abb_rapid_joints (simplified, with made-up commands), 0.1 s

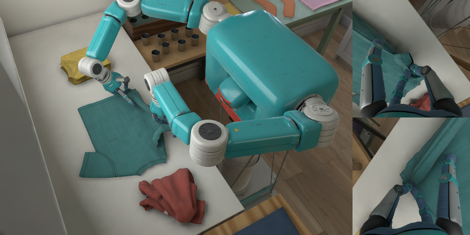R joints 90 62 -105 86 121 -87 32, 408 -341 810, -53 0 -85, 85 0 -53, 0, tips 0 -3 124, 83 0 119, 0 6 124, -76 0 122. L joints 100 11 -79 85 -81 83 -86, 347 -90 866, -9 0 -100, -100 -1 9, 0, tips 0 6 124, 75 0 122, 0 -7 123, -75 0 122. Torso joints 356. Base. Camera 644 559 1799, -29 -54 -79, -89 46 1
T_ROB_R: MoveAbsJ [89.8,62.0,-105.3,85.7,121.3,-87.5,31.5], v10, fine, tool0;
T_ROB_R: g_MoveTo 0.0;
T_ROB_R: Set_thumb [0.0,-2.5,123.9];
T_ROB_R: Set_index [82.7,0.0,119.0];
T_ROB_R: Set_middle [0.0,6.3,123.7];
T_ROB_R: Set_ring [-75.6,0.0,121.5];
T_ROB_L: MoveAbsJ [99.5,10.5,-79.1,85.4,-80.6,83.2,-86.1], v10, fine, tool0;
T_ROB_L: g_MoveTo 0.0;
T_ROB_L: Set_thumb [0.0,5.6,124.3];
T_ROB_L: Set_index [75.4,0.0,122.3];
T_ROB_L: Set_middle [0.0,-7.4,123.4];
T_ROB_L: Set_ring [-75.5,0.0,121.5];
Set_torso [355.8];
Set_base [0.0,0.0,0.0];

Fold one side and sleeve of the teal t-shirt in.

T_ROB_R: Set_thumb [0.0,23.2,103.3];
T_ROB_R: Set_index [84.2,0.0,118.3];
T_ROB_R: Set_middle [0.0,-28.6,93.0];
T_ROB_R: Set_ring [-75.8,0.0,121.0];
T_ROB_L: MoveAbsJ [99.3,10.6,-79.0,84.6,-80.4,83.4,-87.1], v40, fine, tool0;
T_ROB_L: Set_thumb [0.0,-21.3,103.7];
T_ROB_L: Set_index [75.3,0.0,122.4];
T_ROB_L: Set_middle [0.0,26.2,93.8];
T_ROB_L: Set_ring [-75.1,0.0,121.7];
